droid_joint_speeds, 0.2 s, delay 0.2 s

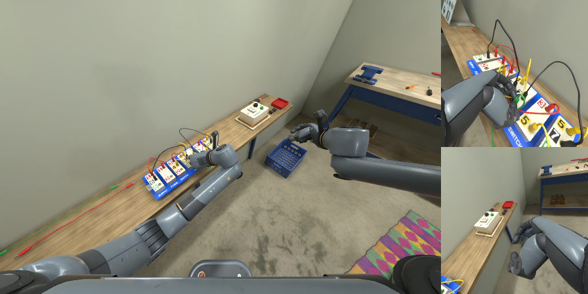R joints 54 105 -82 133 20 -32 153, 556 -278 217, 42 59 -70, 71 -69 -15, 8, tips 17 29 107, 25 63 109, 6 44 75, -13 40 67. L joints 23 1 -42 80 -32 -109 167, 578 109 61, 70 14 -70, 35 -92 17, 0, tips 15 -37 108, 25 -57 110, 6 -45 63, -14 -43 56. Torso joints 720. Base. Head 0 48. Camera 128 0 623, 67 0 -74, 0 -100 0

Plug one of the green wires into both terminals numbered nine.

[0.00, 0.01, 0.00, 0.00, 0.00, 0.01, 0.00, 0.91, 0.000, 0.000, 0.000, 0.000, 0.000, 0.000, 0.000, 0.000, 0.000, 0.000, 0.000, 0.000, -0.01, 0.00, -0.01, -0.03, 0.00, 0.02, 0.02, 1.00, 0.000, 0.000, 0.000, 0.000, 0.000, 0.000, 0.000, 0.000, 0.000, 0.000, 0.000, 0.000, 0.000, 0.000, 0.000, 0.00, 0.00, 0.00]
